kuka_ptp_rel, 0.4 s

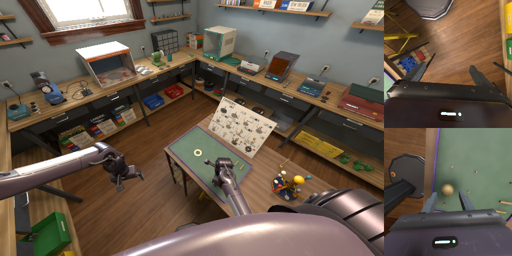R joints -16 -3 2 98 16 -81 116, 359 -240 70, 0 0 -100, 72 -70 0, 54. L joints 76 42 -113 87 -57 -9 135, 458 234 139, 0 0 -100, 0 100 0, 110. Torso joints 925. Base. Camera 131 -20 854, 64 -17 -75, -26 -97 0

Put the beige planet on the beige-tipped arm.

R: PTP_REL {A1 1.25, A2 -0.19, A3 1.34, A4 -5.53, A5 -4.93, A6 4.01, A7 3.69}
L: PTP_REL {A1 -0.03, A2 0.01, A3 -0.01, A4 0.01, A5 0.05, A6 -0.03, A7 -0.01}
